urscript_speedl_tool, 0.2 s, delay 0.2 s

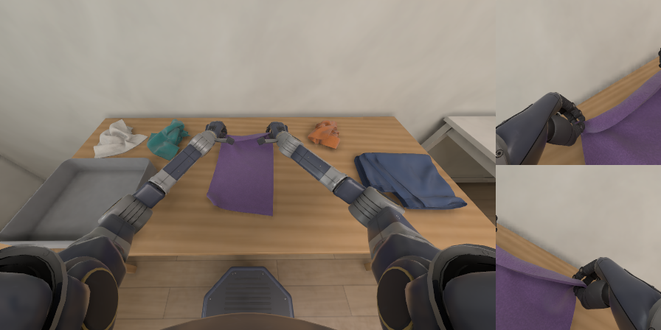R 108 551 615, -16 87 47, 1 -47 88, 0, tips 16 51 120, 27 57 126, 4 54 125, -13 50 122, -28 52 110. L -118 551 619, 17 87 46, -3 47 -88, 0, tips 17 -47 121, 22 -61 127, 4 -57 126, -13 -49 122, -28 -51 109. Base. Head 0 52. Camera 1425, 0 79 62, 100 0 0

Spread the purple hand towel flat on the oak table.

speedl(in_tool([-0.007, -0.006, 0.040, -0.19, -0.05, 0.08]), a=5) # right
rq_move(255) # right
set_thumb([0.000, 0.000, 0.000]) # right
set_index([0.000, 0.000, 0.000]) # right
set_middle([0.000, 0.000, 0.000]) # right
set_ring([0.000, 0.000, 0.000]) # right
set_little([0.000, 0.000, 0.000]) # right
speedl(in_tool([-0.016, -0.013, 0.060, 0.13, 0.02, 0.05]), a=5) # left
rq_move(255) # left
set_thumb([0.000, 0.000, 0.000]) # left
set_index([0.000, 0.000, 0.000]) # left
set_middle([0.000, 0.000, 0.000]) # left
set_ring([0.000, 0.000, 0.000]) # left
set_little([0.000, 0.000, 0.000]) # left
set_base([0.000, 0.000, 0.00])
set_head([0.00, 0.00])
